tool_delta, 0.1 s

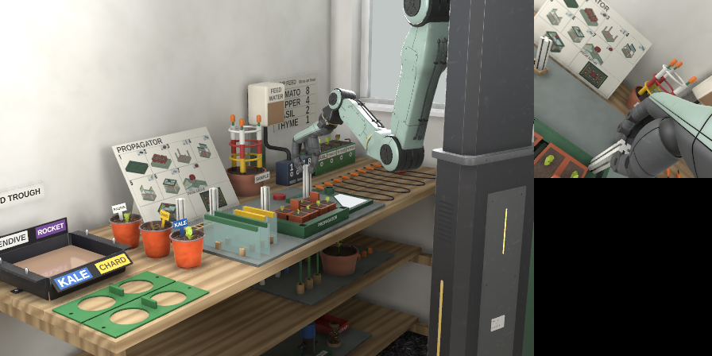R 124 524 2183, 1 100 4, -78 -2 63, 14, tips 19 39 148, 31 73 149, 7 72 149, -14 52 67. Camera 684, 0 25 97, 100 1 0

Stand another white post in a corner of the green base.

R500500506500500500486t501518495i499494498m500490496r500500500
